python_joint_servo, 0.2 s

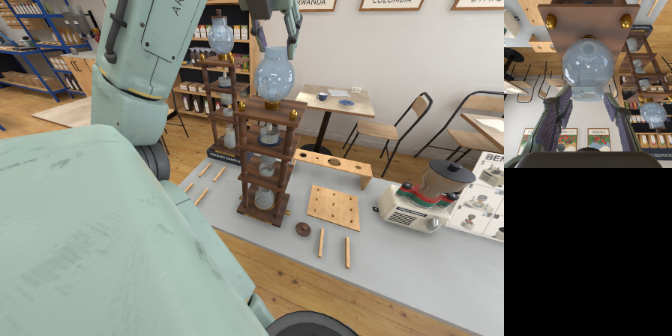R joints -98 109 30 91 -93 -107 152, 547 351 575, 64 30 -70, -43 90 0, 54. Torso joints 618. Base. Head 48 42. Camera 212 62 615, 50 55 -67, 74 -67 0
arm.servo_j([-1.712, 1.910, 0.530, 1.594, -1.615, -1.862, 2.660])
arm.gripper.move(0.054)
torso.move(0.618)
base.move(0.000, 0.000, 0.000)
head.move(0.833, 0.730)

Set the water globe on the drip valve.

arm.servo_j([-1.725, 1.903, 0.539, 1.612, -1.625, -1.848, 2.655])
arm.gripper.move(0.048)
torso.move(0.619)
head.move(0.830, 0.730)
